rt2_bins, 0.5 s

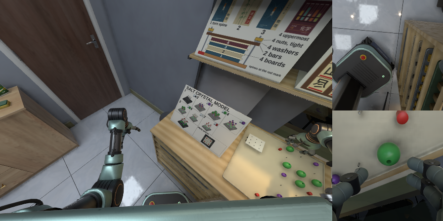R 370 -805 846, 9 -33 -94, 97 26 0, 48, tips 0 -33 146, 12 32 147, -12 31 147. L 475 213 846, 0 0 -100, 73 -68 0, 126, tips 0 75 145, 12 -74 147, -12 -74 147. Base. Camera 131 -6 1499, 65 -3 -76, -4 -100 0

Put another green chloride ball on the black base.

0 128 128 114 128 128 128 165 128 129 128 128 126 128 128 128 128 128 128 128 128 128 128 0 128 128 128 128 128 128 128 128 128 128 128 128
